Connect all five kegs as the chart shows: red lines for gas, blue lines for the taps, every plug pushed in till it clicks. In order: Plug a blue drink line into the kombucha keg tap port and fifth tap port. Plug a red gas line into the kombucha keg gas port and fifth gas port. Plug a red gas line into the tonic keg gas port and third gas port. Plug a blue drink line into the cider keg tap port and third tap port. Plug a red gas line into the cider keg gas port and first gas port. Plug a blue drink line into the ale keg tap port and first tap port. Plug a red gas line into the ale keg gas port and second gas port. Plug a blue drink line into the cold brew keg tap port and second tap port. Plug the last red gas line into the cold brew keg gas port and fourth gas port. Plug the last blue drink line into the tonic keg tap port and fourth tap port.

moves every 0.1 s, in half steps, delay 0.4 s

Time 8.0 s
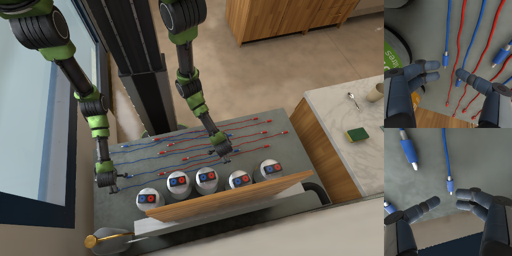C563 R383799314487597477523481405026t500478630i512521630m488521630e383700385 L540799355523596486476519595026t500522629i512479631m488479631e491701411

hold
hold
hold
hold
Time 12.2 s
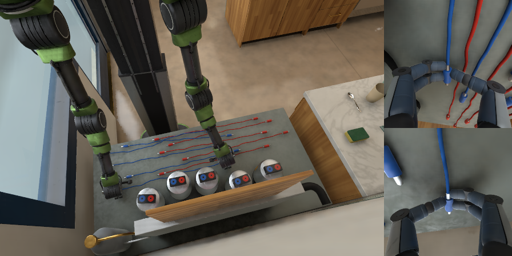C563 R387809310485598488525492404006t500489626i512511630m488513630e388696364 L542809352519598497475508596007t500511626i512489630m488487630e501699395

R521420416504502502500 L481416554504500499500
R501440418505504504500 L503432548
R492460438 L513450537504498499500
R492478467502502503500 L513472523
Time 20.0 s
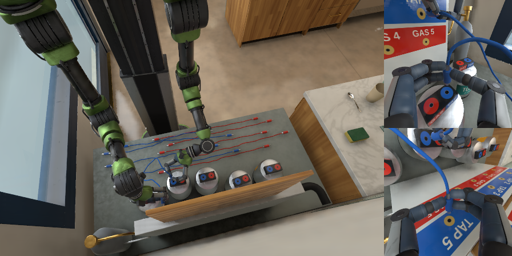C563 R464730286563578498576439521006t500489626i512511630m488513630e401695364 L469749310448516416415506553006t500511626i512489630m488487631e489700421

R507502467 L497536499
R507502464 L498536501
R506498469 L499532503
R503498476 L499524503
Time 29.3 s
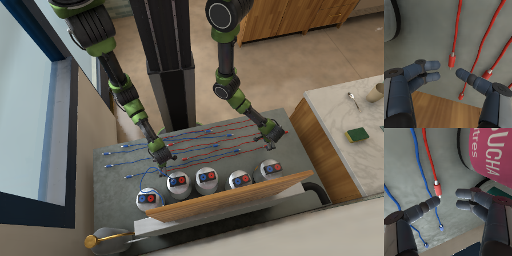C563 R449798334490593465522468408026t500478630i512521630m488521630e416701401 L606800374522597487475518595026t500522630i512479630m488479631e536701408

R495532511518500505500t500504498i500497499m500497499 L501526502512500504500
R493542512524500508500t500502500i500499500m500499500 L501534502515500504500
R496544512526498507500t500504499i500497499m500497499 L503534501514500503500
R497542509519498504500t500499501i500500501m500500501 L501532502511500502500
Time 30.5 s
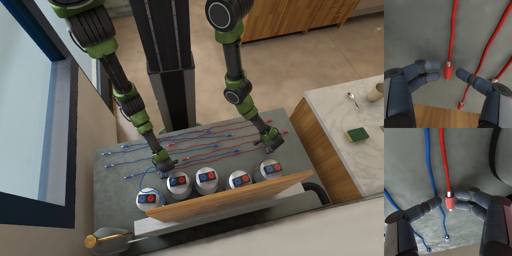C563 R448812337485598485524489404020t500482628i512519631m488519631e426700385 L606811375519598498475507597026t500522630i512479630m488479631e549697398

Rt500494504
Rt500493504m500499500
Lt500501501
Rt500501503i500495500 Lt500496501i500505500m500505500
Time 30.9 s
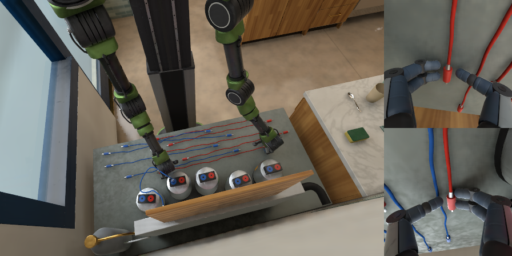C563 R448812338484598489524493403019t500483627i512519631m488520631e427699383 L606812375519598499475506597026t500522629i512479630m488479631e550697397

Rt500502502
Rt500503502i500495500 Lt500496501i500505500m500505500
Rt500503502i500494500 Lt500496501i500505500m500505500
Rt500503502i500495500 Lt500496500i500505500m500505500
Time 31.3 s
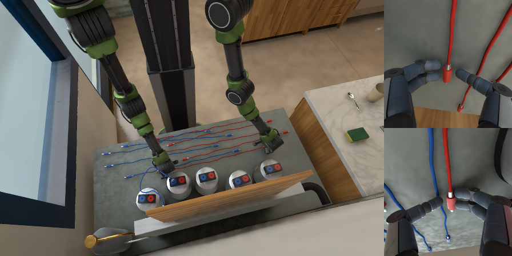C563 R448812338484598489524493403018t500484628i512519631m488519631e427699383 L606812375519598499475506597024t500521629i512480630m488480631e550697397

Rt500500501i500498499m500498499 L499502498t500496500i500505500m500505500
Rt500507496i500493496m500492497 Lt500501501i500505500m500500499
Rt500513491i500488493m500487494 Li500505500m500499499
Rt500516489i500486491m500487493 Lt500495498i500503498m500505498
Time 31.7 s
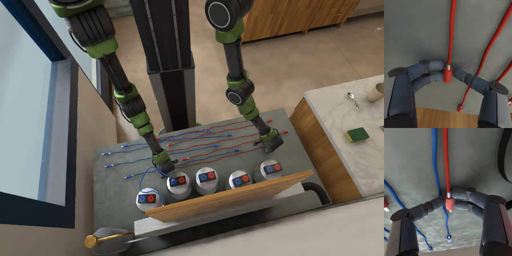C563 R447812339484598489524493403011t500488629i512513632m488519631e427699384 L606812375519598499475506597012t500515629i512486631m488486631e550697397

Rt500514491 Lt500488493i500507495m500510495
Ri500486492 Lt500482487i500511492m500514492
Rt500512493 Lt500483489i500512493m500514493
Lt500485490i500512493
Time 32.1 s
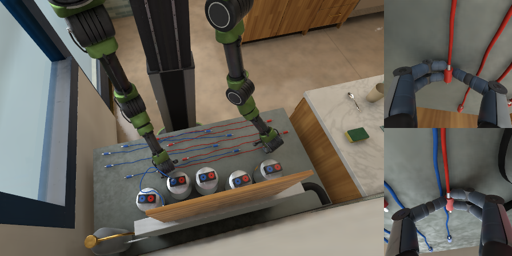C563 R447812339484598489524493403005t500491625i512512630m488516630e427699383 L606812375519598499475506597010t500515629i512490631m488487630e550697397

hold
Lm500514492
hold
hold
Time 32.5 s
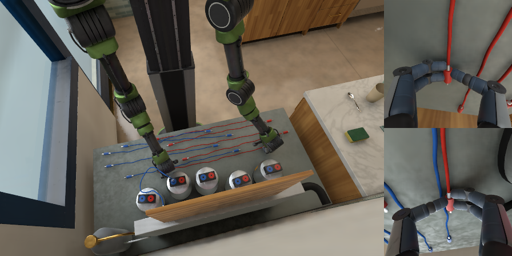C563 R447812338484598489524493403005t500492625i512512630m488516630e427700384 L606812375519598498475506597007t500512627i512490630m488488630e550697397

R503484501497500499500 L496482501497500499500
R504466502494500499500 L493464500494500499500
R505450504494500499500t500511494i500487493m500488494 L493448500493500497500
R502446506494500499500t500508497i500490495m500491496 L492444503
R501452504t500509495i500488493m500490495 L495450503
R499462503t500511493i500487492m500488493 L497460502
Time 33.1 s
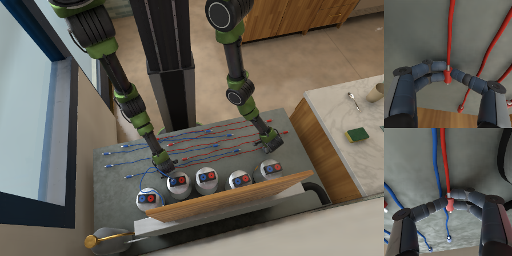C563 R448811338484598488524492403005t500492625i512512631m488516630e426700386 L606811375519598498475507597007t500512627i512490630m488488630e547698399

R500476500t500511494m500488494 L497476499
Rt500508496i500489494m500491495
hold
hold
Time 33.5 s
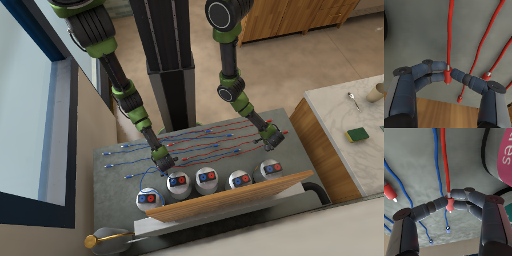C563 R448802339485598485524489404005t500492626i512512631m488516630e422701393 L605802375520598495475510596007t500512627i512490630m488488630e539700405

hold
hold
hold
R468510507494492487500 L462486489491496508500
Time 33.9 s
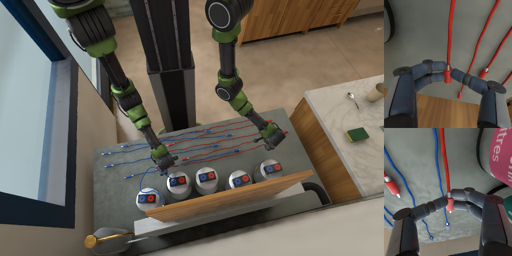C563 R449800339485598485524489404005t500492626i512513631m488516631e421701394 L605800374520598495475510596007t500512627i512490630m488488630e538700406

R436518509488482474500 L422470477485494517500
R406520510481474464500t500509495i500488493m500490495 L385456468478492524500
R394510503478468459500t500511493i500487492m500488493 L370446464476490528500
R395494491477466458500t500512492i500485491m500487493 L364442458473488532500
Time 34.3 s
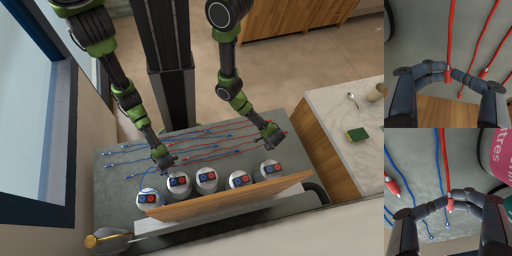C563 R448800339487598484525488404005t500492626i512513631m488516631e420701395 L603799374519598494475511596007t500512627i512490630m488488630e538700406

R408474477475464459500t500513492 L367440452471488536500
R430450463475464462500 L371438447472488538500
R453428454476462463500m500486492 L374436444471490539500
R475408447474462464500 L376434443472488540500
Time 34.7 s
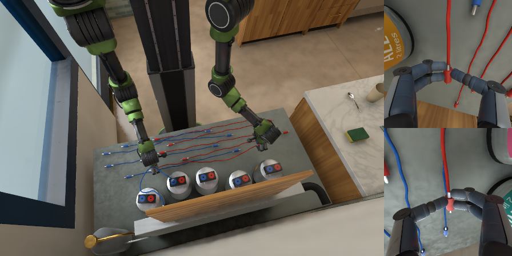C563 R433803339510596475535473410005t500492626i512513631m488515631e416700411 L585792368507598483468518593007t500512627i512490630m488488630e526701415

R494396444474462464500 L377432442470488542500
R510388443474460464500t500510494i500487493m500489494 L377432442470488542500
R522384440474460464500 L376430441471488543500
R534386439474460464500t500511493i500486492m500488493 L378430439471490543500
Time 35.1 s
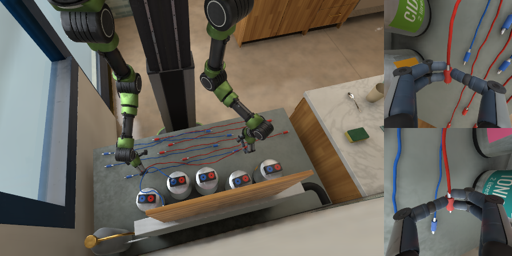C563 R423793332540586467544451425005t500492626i512512631m488516631e422700414 L562781358488594467456525586007t500512627i512490630m488488630e519700423

R542390436474460464500t500513491i500485490m500486492 L380430438471490546500
R551398432474458464500 L380434436471488546500
R557408426474458464500 L380436436471488546500
R565422425474458464500i500485491 L376438433471488546500
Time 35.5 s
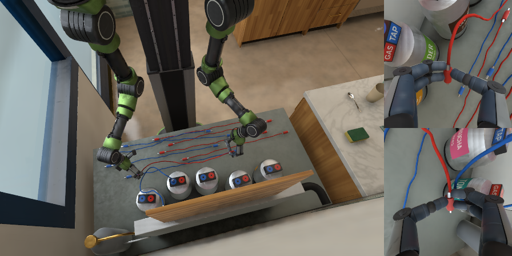C563 R425773322565569468547430446005t500492626i512512632m488516631e422700409 L539769347470581450444527578007t500512627i512490630m488488630e517699430

R572436423476458463500 L376442433471488546500
R583454426476460463500 L374450430469486547500
R592470429476460463500 L374458430469484547500
R604490436477462465500 L376466429469484544500
